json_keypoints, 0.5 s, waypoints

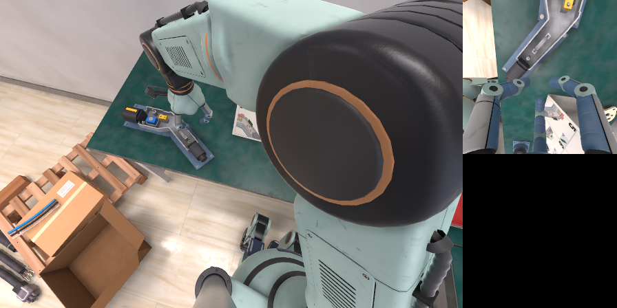R 252 478 143, 0 1 -100, 99 -16 0, 37, tips 0 -27 146, 23 13 147, -23 13 147. Base. Camera 28 235 642, 32 16 -93, 45 -90 0
{"arm": {"points": [251.6, 476.8, 263.1, 223.8, 482.3, 143.1, 279.7, 473.0, 143.2], "thumb": [0.0, -26.5, 146.5], "index": [22.6, 13.1, 146.7], "middle": [-22.7, 13.4, 146.7]}, "base": [0.0, 0.0, 0.000]}

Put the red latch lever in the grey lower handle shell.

{"arm": {"points": [277.5, 330.1, 264.5, 249.2, 331.5, 144.5, 305.7, 327.8, 144.5], "thumb": [0.0, -26.9, 146.4], "index": [22.7, 13.1, 146.6], "middle": [-22.8, 13.6, 146.7]}, "base": [-0.1, 0.3, 0.000]}
